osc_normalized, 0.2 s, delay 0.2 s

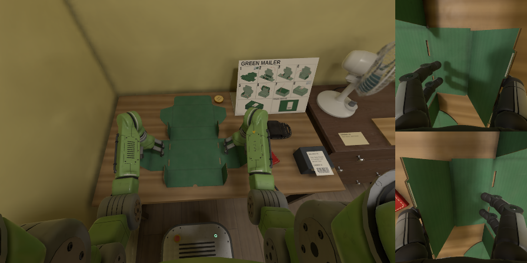R 487 -217 35, 1 12 -99, 2 99 12, 75, tips 18 -46 147, 18 46 147, -18 45 146, -18 -45 146. L 496 194 35, 0 -12 -99, 2 99 -12, 75, tips 18 46 147, 18 -46 147, -18 -46 147, -18 46 146. Base. Camera 103 -4 806, 55 -3 -84, -6 -100 0

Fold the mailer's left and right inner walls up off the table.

[0.003, 0.029, 0.041, -0.006, 0.001, -0.001, -0.19, 0.000, 0.000, 0.000, 0.000, 0.000, 0.000, 0.000, 0.000, 0.000, 0.000, 0.000, 0.000, 0.000, -0.025, 0.043, 0.005, 0.000, 0.000, -0.20, 0.000, 0.000, 0.000, 0.000, 0.000, 0.000, 0.000, 0.000, 0.000, 0.000, 0.000, 0.000, 0.000, 0.000, 0.000]
